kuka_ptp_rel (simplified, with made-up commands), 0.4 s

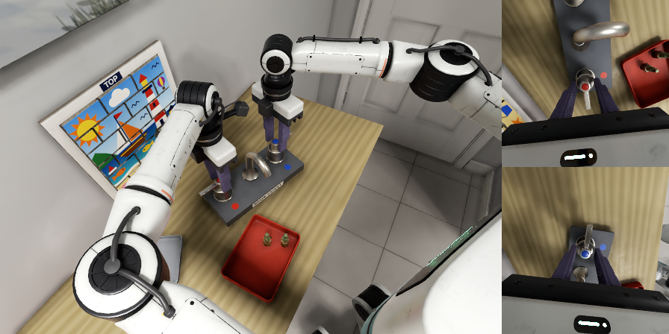R joints 99 0 -98 48 103 -91 -50, 574 -17 94, -1 0 -100, -99 -12 1, 41. L joints 101 29 -98 75 -80 90 -37, 551 172 93, 0 0 -100, -99 -13 0, 41. Torso joints 334. Base. Camera 174 281 660, 52 -28 -81, -54 -84 -6

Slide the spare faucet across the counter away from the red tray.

R: PTP_REL {A1 4.14, A2 5.10, A3 -0.33, A4 12.54, A5 -1.76, A6 3.44, A7 -4.82}
R: GRIP(64.8)
L: PTP_REL {A1 3.68, A2 3.56, A3 0.21, A4 8.83, A5 -2.37, A6 -1.75, A7 16.32}
L: GRIP(64.9)
